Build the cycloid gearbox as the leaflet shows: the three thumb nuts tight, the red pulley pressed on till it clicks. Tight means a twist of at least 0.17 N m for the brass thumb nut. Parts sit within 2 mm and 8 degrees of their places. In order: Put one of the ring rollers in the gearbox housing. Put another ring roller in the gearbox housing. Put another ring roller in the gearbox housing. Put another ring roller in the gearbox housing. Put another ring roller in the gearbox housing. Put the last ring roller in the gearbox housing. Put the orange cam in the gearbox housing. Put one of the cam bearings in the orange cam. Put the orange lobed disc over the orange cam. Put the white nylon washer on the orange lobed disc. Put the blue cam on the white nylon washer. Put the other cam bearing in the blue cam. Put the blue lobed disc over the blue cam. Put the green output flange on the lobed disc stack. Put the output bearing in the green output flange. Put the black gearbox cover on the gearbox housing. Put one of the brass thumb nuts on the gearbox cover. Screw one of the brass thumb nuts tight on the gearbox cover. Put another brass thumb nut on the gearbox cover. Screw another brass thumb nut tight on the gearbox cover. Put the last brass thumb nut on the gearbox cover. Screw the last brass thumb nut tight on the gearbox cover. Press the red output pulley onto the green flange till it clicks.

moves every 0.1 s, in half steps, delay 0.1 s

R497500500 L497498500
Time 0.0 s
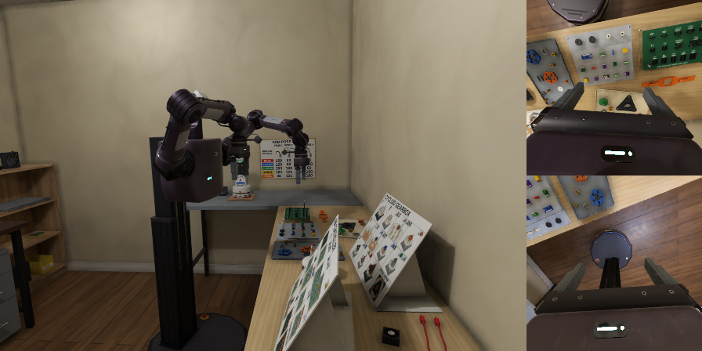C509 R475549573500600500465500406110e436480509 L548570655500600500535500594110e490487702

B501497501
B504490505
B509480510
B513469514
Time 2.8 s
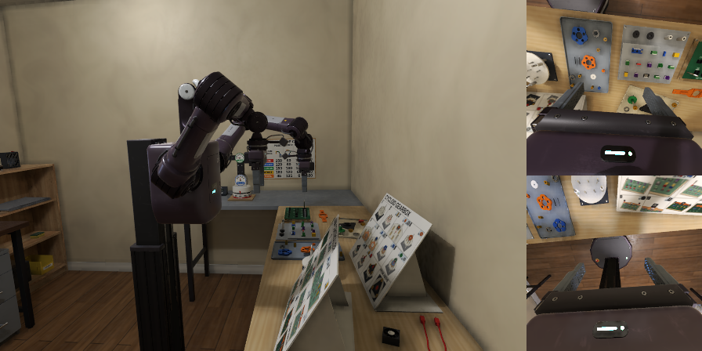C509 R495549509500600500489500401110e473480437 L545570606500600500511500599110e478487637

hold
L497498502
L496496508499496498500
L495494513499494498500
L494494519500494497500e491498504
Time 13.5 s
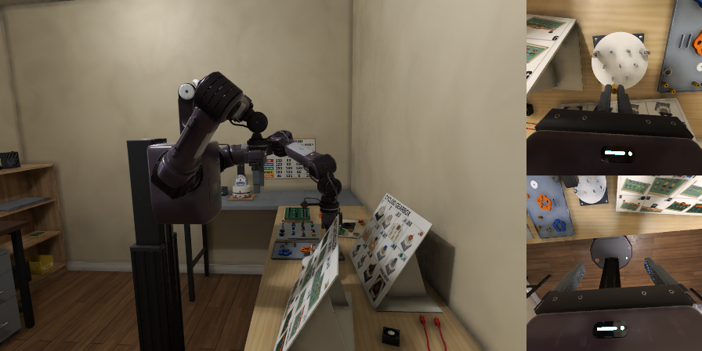C509 R495549508500600500489500401110e473480437 L555605517500600500524500597011e518515578

hold
hold
hold
hold
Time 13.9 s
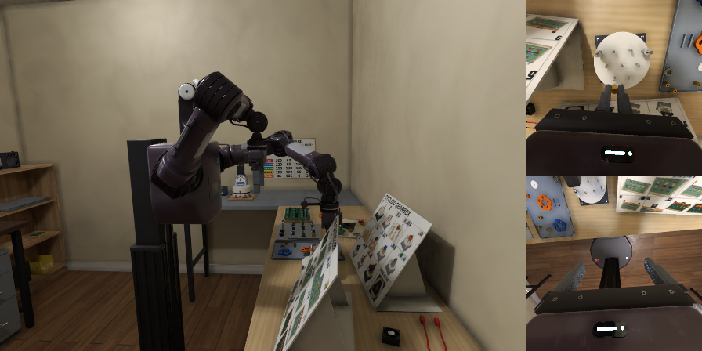C509 R495549508500600500489500401110e473480437 L555605516500600500524500597011e518515578

hold
L498498504
hold
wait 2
L498516501
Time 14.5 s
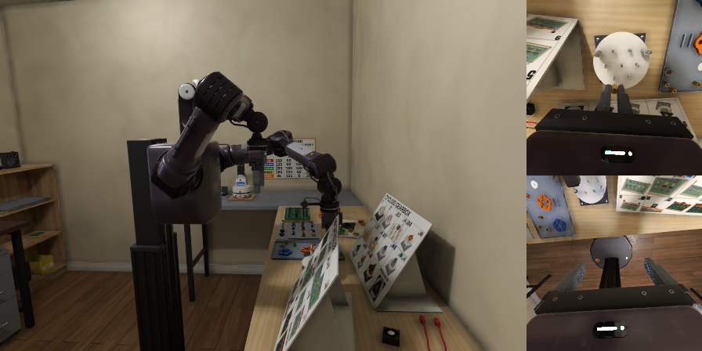C509 R495549508500600500489500401110e473480437 L555605517500600500524500597011e518515578

L500530503
L500528503e501512492
L498518501
L497510502
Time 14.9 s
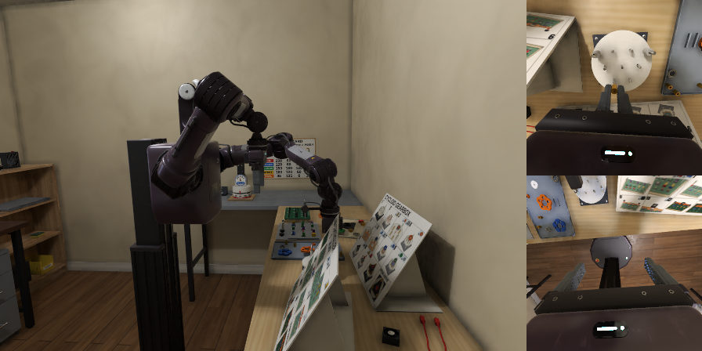C509 R495549508500600500489500401110e473480437 L556610517500600500524500597011e519517577

L497508502
L498508501
L498508501
L498508501
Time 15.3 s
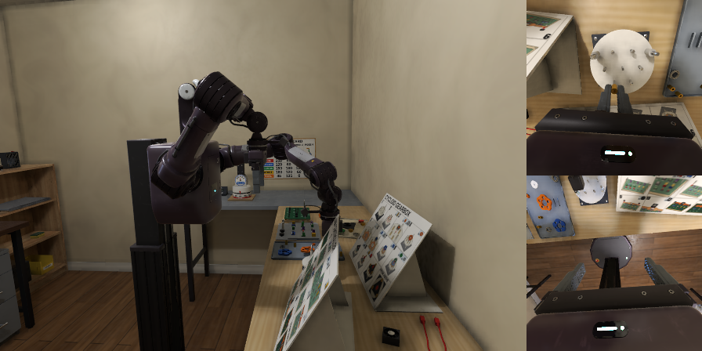C509 R495549508500600500489500401110e473480437 L555612517500600500524500597011e519518577

L498508501
L497510502
L498516501
L500522503
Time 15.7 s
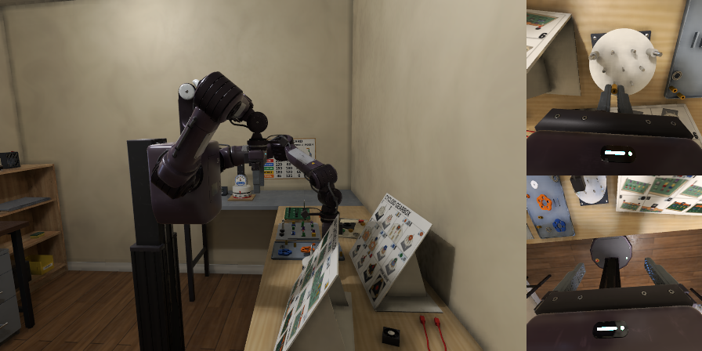C509 R495549508500600500489500401110e473480437 L555614517500600500524500597011e519519577

L498522501
L498514501
hold
hold
